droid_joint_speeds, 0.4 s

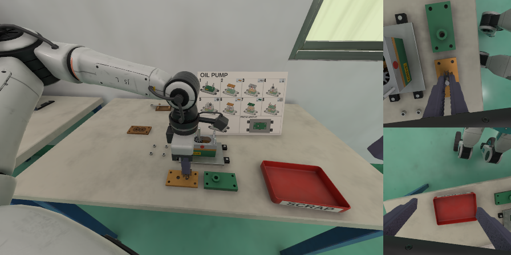R joints 145 47 -116 96 -52 103 -135, 400 -259 273, 0 1 -100, 0 100 1, 128. L joints 118 41 -110 121 -72 79 5, 365 148 72, 0 0 -100, -94 -34 0, 11. Torso joints 298. Base. Head 24 38. Camera 149 35 429, 72 32 -62, 40 -92 0

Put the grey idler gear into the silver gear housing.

[0.00, 0.00, 0.00, 0.00, 0.00, 0.00, 0.00, 0.00, 0.04, 0.01, 0.05, -0.02, 0.07, 0.06, -0.02, 1.00, 0.000, 0.000, 0.000, 0.000, 0.00, 0.00]
